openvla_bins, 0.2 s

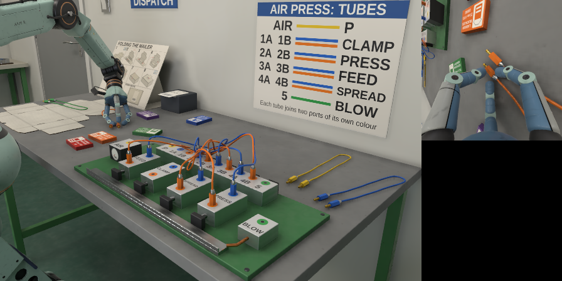R -348 -70 1385, 21 88 -43, -21 47 86, 21, tips 0 -20 147, 17 6 145, -17 5 145. Base. Camera 406, 0 -94 -34

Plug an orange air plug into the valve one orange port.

128 128 128 128 128 128 46 128 128 128 129 129 128 127 129 128 128 128 128
